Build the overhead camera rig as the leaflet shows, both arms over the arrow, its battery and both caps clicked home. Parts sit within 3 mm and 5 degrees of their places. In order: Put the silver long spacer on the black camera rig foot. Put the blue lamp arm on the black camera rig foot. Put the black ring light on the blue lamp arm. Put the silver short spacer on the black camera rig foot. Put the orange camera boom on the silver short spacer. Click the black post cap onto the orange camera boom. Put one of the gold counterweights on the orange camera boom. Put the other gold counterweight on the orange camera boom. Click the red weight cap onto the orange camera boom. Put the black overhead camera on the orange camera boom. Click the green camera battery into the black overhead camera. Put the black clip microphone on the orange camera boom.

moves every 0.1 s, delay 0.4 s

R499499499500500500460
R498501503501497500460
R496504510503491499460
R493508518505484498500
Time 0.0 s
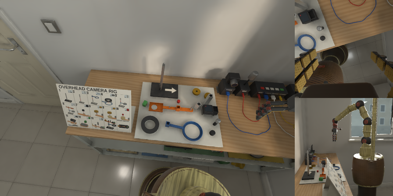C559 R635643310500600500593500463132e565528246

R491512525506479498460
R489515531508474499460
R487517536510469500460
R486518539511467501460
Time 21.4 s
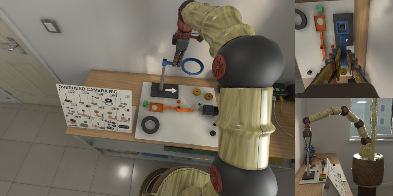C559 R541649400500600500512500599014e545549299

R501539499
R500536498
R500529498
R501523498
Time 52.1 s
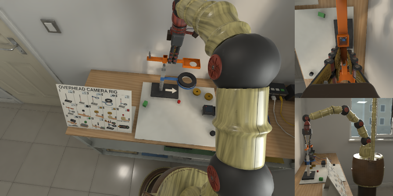C559 R534642401500600500512500599016e543547297

R501503498
R501506498
R501509498
R501511498
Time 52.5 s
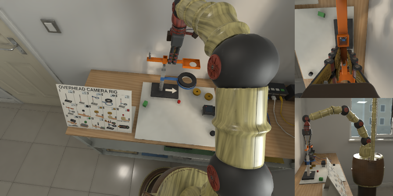C559 R534644401500600500511500599016e543548298

R500512498
R500515498
R500517498
R501515498
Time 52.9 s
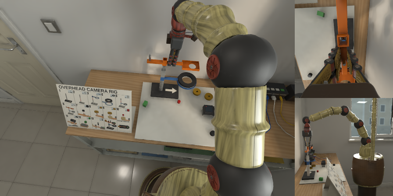C559 R534648401500600500511500599016e543549299

R501510498
R501504499
R501501499
R501499498
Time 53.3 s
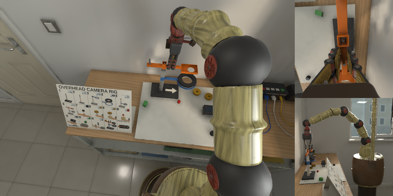C559 R534656400500600500511500599016e543551300

hold
hold
R500498499500500499500
hold
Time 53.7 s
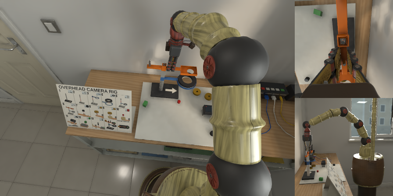C559 R534658401500600500511500599016e543551301

hold
R501499498500500500520
hold
hold
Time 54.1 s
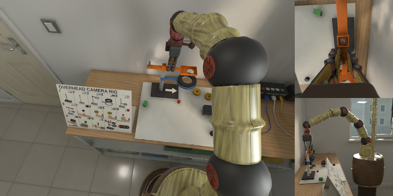C559 R534658401500600500511500599016e542551301

hold
hold
hold
hold
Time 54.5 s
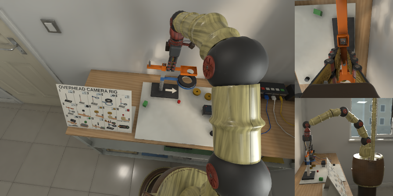C559 R534658401500600500511500599019e543551301

hold
hold
hold
R500486499501500500512
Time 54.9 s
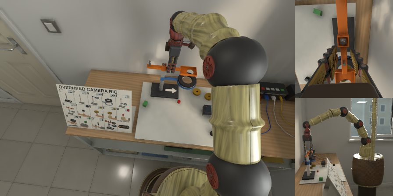C559 R534658401500600500511500599036e543552301

R501474498
R506462492500499500500
R513460483
R525471469500498500500
R536489456500497500500
R542504450499496500500
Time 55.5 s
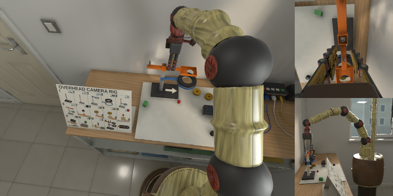C559 R535650400501600501510499599036e543548298

R542511451499496500500
R539520453499496500500
R537526454499496500500
R536532456499496499500
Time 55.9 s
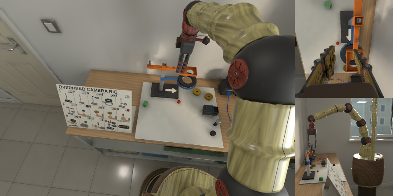C559 R548643384500600501506499600048e548539283

R535535458500496499500
R533537459500496499500
R533538459499496499500
R533538459499496499500
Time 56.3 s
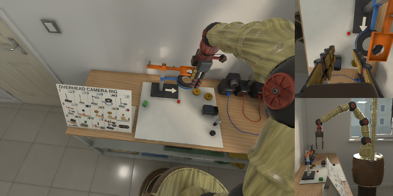C559 R564655365500600501500499600048e553535272

R533538460500496500500
R533539459500497500500
R533538459500497499500
R532537461500496499500
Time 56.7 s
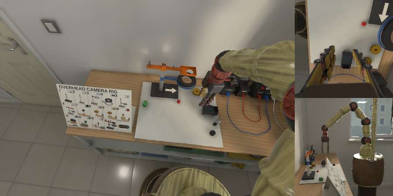C559 R578671348500600500494500600048e558535268

R530535464500496499500
R525534469499497499500
R520531476e519513515
R512527485500499499500e517513516
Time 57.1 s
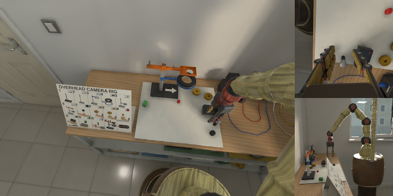C559 R591688332499600501489499599048e565538269

R506523492e512513515
R502515497e507510512
R501506499e504506507
R500500500500500499500e501503504
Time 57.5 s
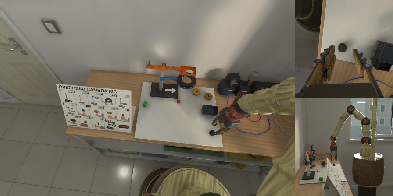C559 R599703321499600500485499599048e573544273

Re501502503
hold
hold
R500507499
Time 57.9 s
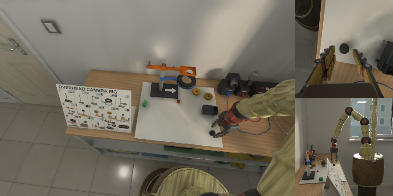C559 R600707321500600500485500599048e574546275

R499515500
R499519500
R500517501
R500511499
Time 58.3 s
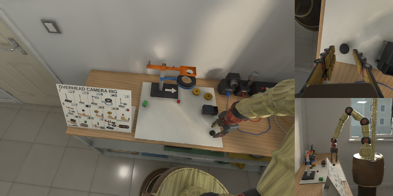C559 R600708321500600500485500599048e575547277

R500505498
hold
hold
hold
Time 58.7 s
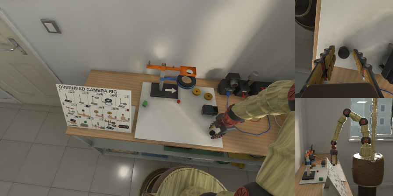C559 R600716321500600500485500599048e577551281

hold
R500499499500500500471
R500499499
hold
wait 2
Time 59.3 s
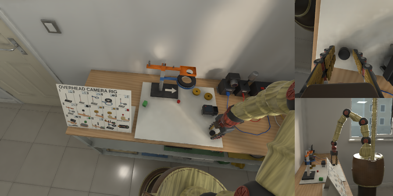C559 R600716321500600500485500599048e578552282

hold
hold
hold
hold
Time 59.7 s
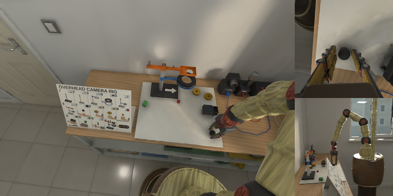C559 R600716321500600500485500599034e578552282

hold
R500493499
R500483499
R498472501
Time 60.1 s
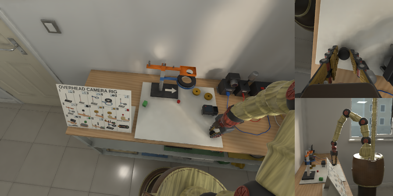C559 R600716321500600500485500599030e578552282

R495463503
R488458511500501500500
R479456521500502501500
R472456529499503501500
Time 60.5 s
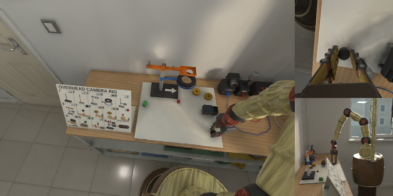C559 R599710321500600500485500599030e575548278

R469457533499503501500
R468459534500504501500
R468459534501504501500
R467459533500503501500
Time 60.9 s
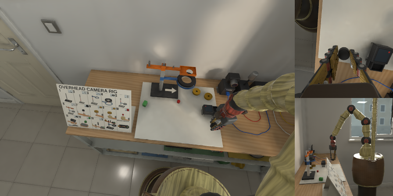C559 R592692330501600500488500599030e566539271

R466460534500503501500
R466462536500503501500
R465464537501504501500
R464466537500504501500
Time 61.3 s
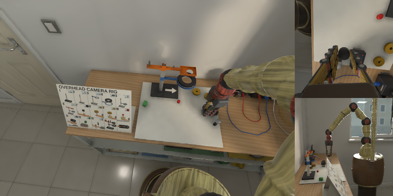C559 R578675344501600500493500600030e558535268

R463468538500503501500
R463470539501503501500
R463472539501504501500
R462473539501504501500
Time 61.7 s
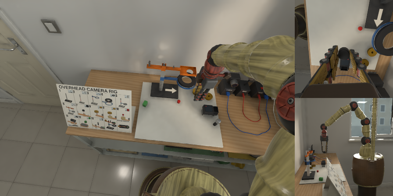C559 R565662358501600500499500600030e554534269

R461475540501503501500
R461478540501503501500
R463481538500503501500
R466484535501503501500
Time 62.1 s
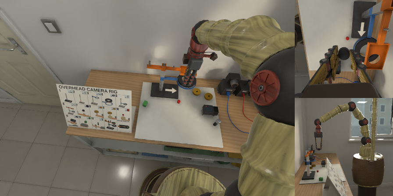C559 R547648377501600500504500600030e548537280

R471487530501503501500
R477494523
R484502516501501501500
R491506509501501500500
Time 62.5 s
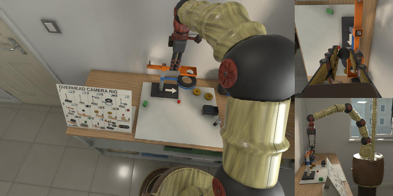C559 R531640394500600500509500600030e542543291

R497504503
R500502499
hold
hold
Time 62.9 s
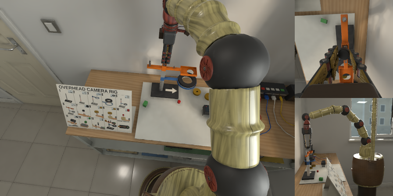C559 R524640401500600500511500599030e539548298

hold
R500502499
R500505499
R501505499
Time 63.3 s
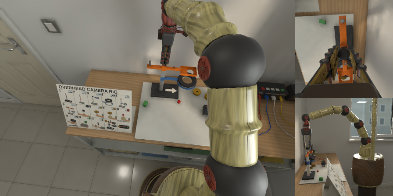C559 R524642402500600500511500599030e539549299

R501503499
R501504498
R501506498
R501506498
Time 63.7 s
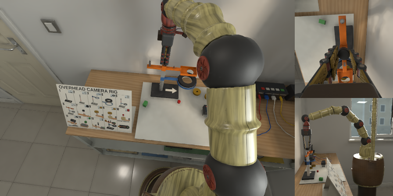C559 R523644402500600500511500599030e539549299

R501507498
R500507498
R500507499
R501507499
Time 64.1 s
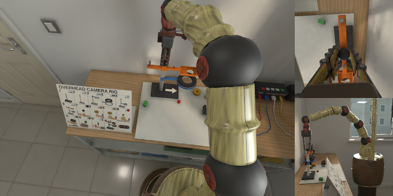C559 R524647402500600500511500599030e538550300

hold
hold
R500502499
R500497499
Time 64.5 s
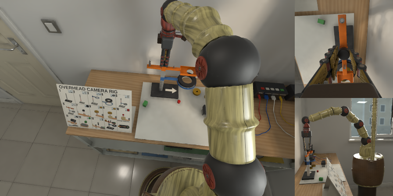C559 R523648403500600500511500599030e538551302

R500496499
hold
hold
R501498498
hold
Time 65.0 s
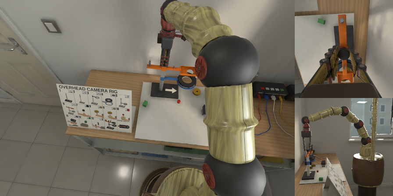C559 R523648402500600500511500599030e538551301

hold
hold
R501498498500500500518
hold
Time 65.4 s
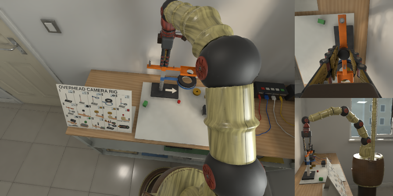C559 R524648402500600500511500599030e538550300

hold
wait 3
R500498498
hold
hold
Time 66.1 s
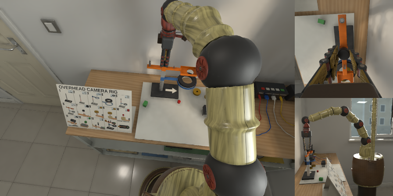C559 R524648402500600500512500599036e539550300

hold
hold
hold
hold
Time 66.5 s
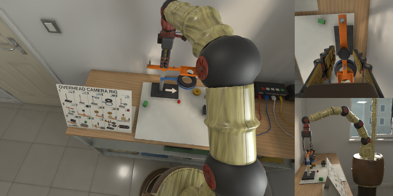C559 R523648402500600500511500599048e538550300

R501497498
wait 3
R500486498500500500524
R503474498
R519470494501500501500
R538477488
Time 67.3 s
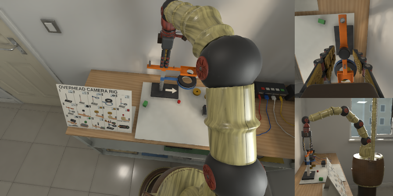C559 R524647402500600500511500599048e538550300

R554486484500500502500
R561494482500500502500
R563502483500500502500
R561506484
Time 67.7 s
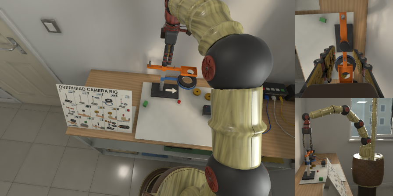C559 R532637400500600501511499599051e543546295

R559514485500500501500
R558522487500500502500
R553533492500500502500
R546542497500500502500
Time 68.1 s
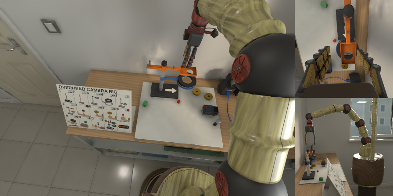C559 R557638393496600501511499599072e552542290

R536551500
R528556504500500501500
R519559507501500501500
R513561509501500501500
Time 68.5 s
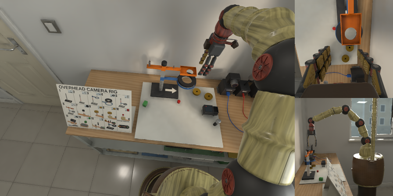C559 R579652390492600501511500599072e562546293

R510559510501501501500
R507557509501501501500
R505550508501500501500
R502543506
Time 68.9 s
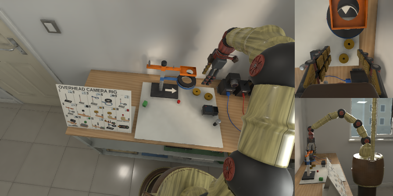C559 R588677393490599501511501599072e569557303

R500533503
R498525501
R499513501502500500500
R499506499
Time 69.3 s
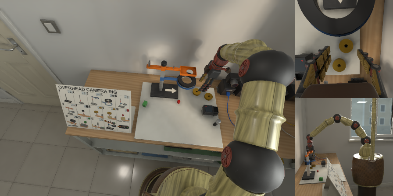C559 R591700396488599500511501599072e574570312

R500501499
hold
hold
hold
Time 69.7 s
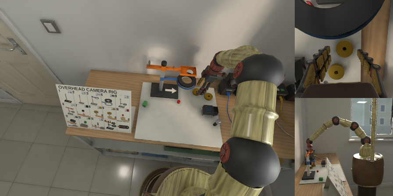C559 R590708397488599501511500599072e574574315

hold
R499505499
R498512500
R498516500
R499514500
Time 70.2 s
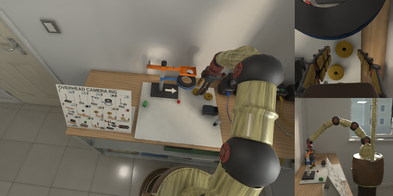C559 R590708397488599502511500599072e574575315

R499510498
R500504498500500500500
hold
hold
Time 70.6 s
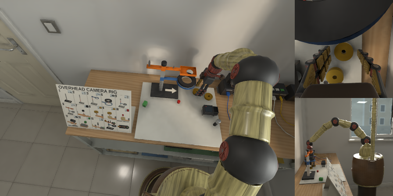C559 R590714397488599501511500599072e574579317

R500498499
hold
hold
hold
R500498499500500500471
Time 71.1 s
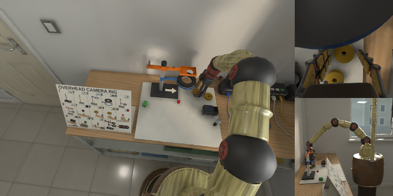C559 R589716397488599501511500599072e574580318

hold
hold
hold
R501498498
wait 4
